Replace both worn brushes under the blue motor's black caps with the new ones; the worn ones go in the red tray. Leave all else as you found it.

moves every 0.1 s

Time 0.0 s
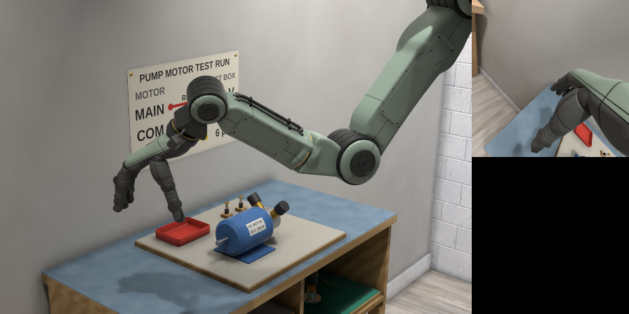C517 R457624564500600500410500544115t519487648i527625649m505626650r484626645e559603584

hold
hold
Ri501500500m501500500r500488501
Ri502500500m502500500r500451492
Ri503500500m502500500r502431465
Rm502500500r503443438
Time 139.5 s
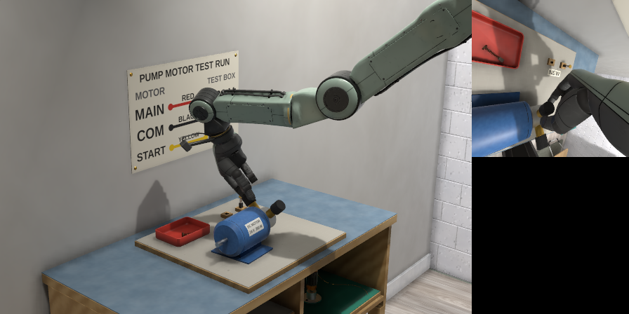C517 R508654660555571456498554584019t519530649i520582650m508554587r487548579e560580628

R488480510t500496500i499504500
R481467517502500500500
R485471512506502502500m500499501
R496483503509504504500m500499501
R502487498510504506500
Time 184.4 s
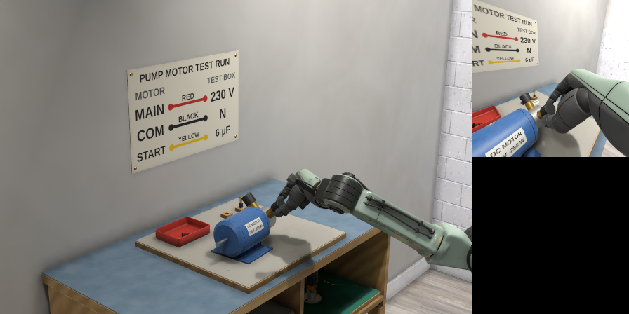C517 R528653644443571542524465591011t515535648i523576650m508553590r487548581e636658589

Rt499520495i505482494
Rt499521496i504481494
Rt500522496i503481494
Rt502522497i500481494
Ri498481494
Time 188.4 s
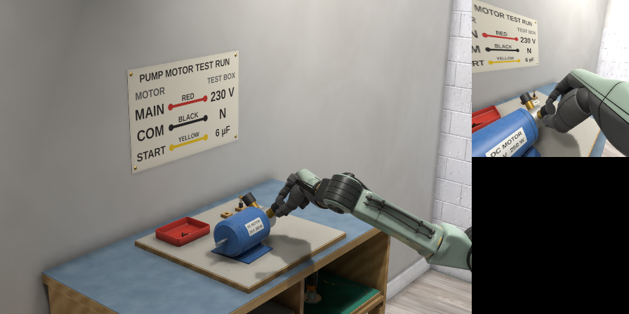C517 R528653644443571542524465591010t513535648i526575650m508553590r487548581e636658589

Rt499521496i504481494
Rt500522496i502481494
Rt502522497i500480495
hold
Rt497503500i503497500
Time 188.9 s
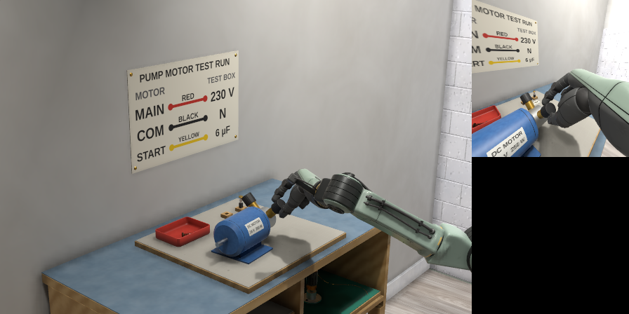C517 R528653644443571542523465591001t504541648i535570650m508553590r487548581e636658589

Rt496500500i504500499
Rt496499500i505502499
Rt499497500i501504500
Rt506492500i494507500
Rt514490500i487509500
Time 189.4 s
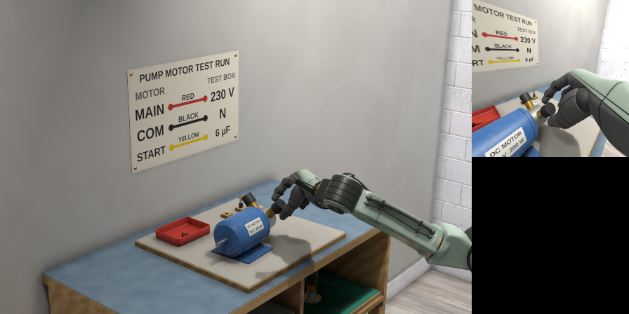C517 R528654644443571542523465591010t505536649i534576650m508553590r487548581e636658589

Rt517492500i485507500
Rt512498499i489501499
Rt506508498i495491498
Rt503517497i500483497
Rt502519496i502482496
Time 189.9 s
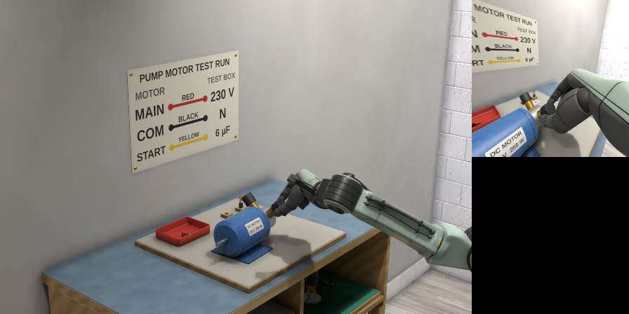C517 R528653644443571542524465591012t519534648i521576649m508553590r487548581e636658589

Rt498518495i503482495
Ri504482494
Rt497519495i505482494
Rt498520495i505482494
Rt499521496i504481494
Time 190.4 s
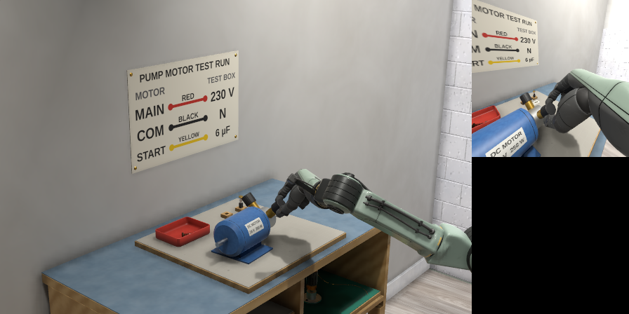C517 R528653644443571542524465591009t512536648i527575649m508553590r487548581e636658589

Rt501521496i503481494
Rt502522496i501481494
Rt504521497i499481495
Rt505520497i497481495
Rt496501500i504499500
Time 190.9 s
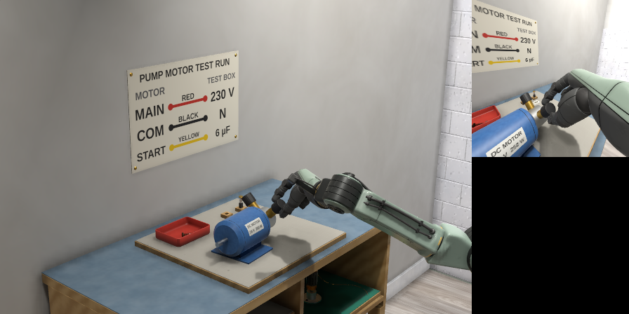C517 R528653644443571542524465591001t504542648i535569650m508553590r487548581e636658589

Rt495499500i505502499
Rt497497500i503503499
Rt503494500i497506500
Rt511491500i489509500
Rt516491500i485508500
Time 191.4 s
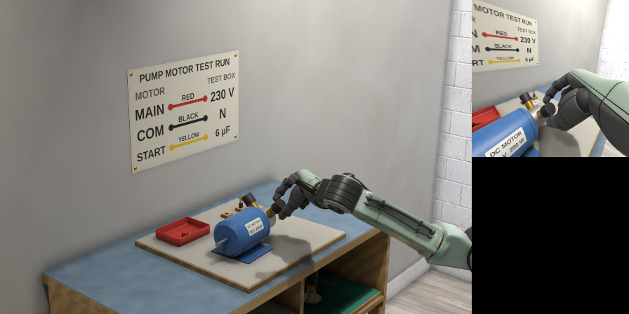C517 R528654644443571542523465591013t508534649i531578649m508553590r487548581e636658589

Rt514495500i487504500
Rt509504499i494496499
Rt505514497i499486497
Rt503519496i502482496
Rt498518496i502482496
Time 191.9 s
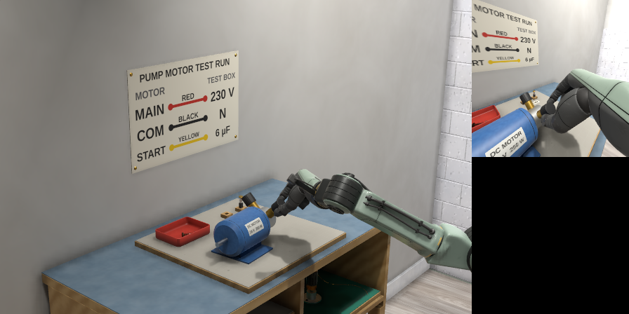C517 R528654644443571542523465591012t519534648i521577649m508553590r487548581e636658589

hold
Ri503483495
Rt499518495
Ri503482494
Ri503482494
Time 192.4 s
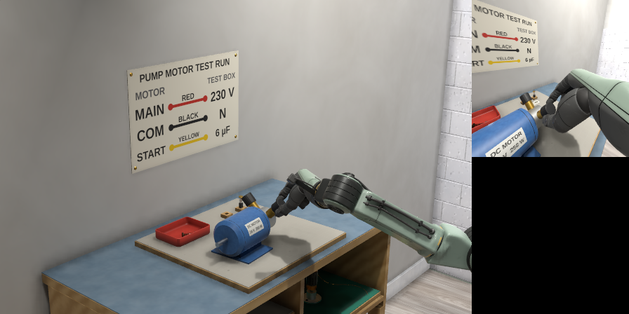C517 R528653644443571542524465591011t515535648i523576650m508553590r487548581e636658589

Rt500519495
hold
Rt501519495i501482494
Rt499500500i501500500
Rt499497500i502503500
